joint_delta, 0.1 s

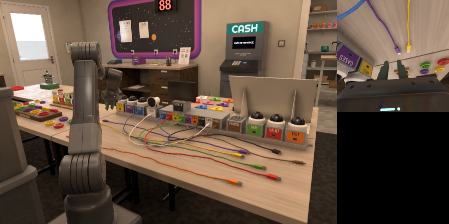R joints -41 45 54 19 57 -41, 596 463 93, 13 48 -87, -96 27 0, 23. Torso joints 299. Base. Camera -304 -561 453, 80 53 -29, 55 -84 -3

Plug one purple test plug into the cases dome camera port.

R499542460553544364500 B500500500
